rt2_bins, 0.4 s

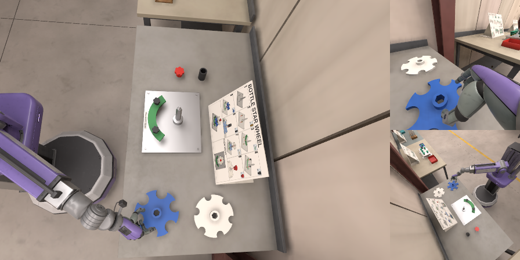R 616 -363 74, 51 27 -81, 47 -88 0, 43, tips 15 5 122, 15 90 122, 6 36 87, -9 31 78, -18 32 70. Base. Camera 702 -308 1054, 14 31 -94, 99 -9 12

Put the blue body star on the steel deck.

0 129 128 126 129 128 126 136 128 128 128 128 128 128 128 128 128 128 128 128 128 128 128 128 128 128
